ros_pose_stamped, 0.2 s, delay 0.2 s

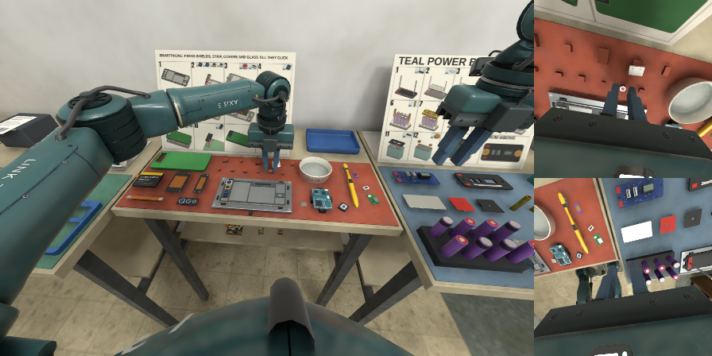R 434 -308 163, -1 1 -100, 0 -100 -1, 24. L 547 31 28, -1 0 -100, -1 -100 0, 16. Base. Camera 112 7 386, 73 6 -68, 8 -100 0
right_pose: {position: {x: 0.4342, y: -0.3077, z: 0.1626}, orientation: {x: -1.000, y: 0.002, z: 0.003, w: 0.003}}
right_gripper: {position: 0.0236}
left_pose: {position: {x: 0.5469, y: 0.0308, z: 0.0283}, orientation: {x: -1.000, y: 0.005, z: 0.003, w: 0.001}}
left_gripper: {position: 0.0161}
base: {forward: 0.0000, left: 0.0000, turn_left: 0.000}

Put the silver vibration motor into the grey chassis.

right_pose: {position: {x: 0.4343, y: -0.3080, z: 0.1626}, orientation: {x: -1.000, y: 0.002, z: 0.003, w: 0.003}}
left_pose: {position: {x: 0.5469, y: 0.0318, z: 0.0213}, orientation: {x: -1.000, y: 0.005, z: 0.003, w: 0.001}}
base: {forward: 0.0000, left: -0.0002, turn_left: 0.000}
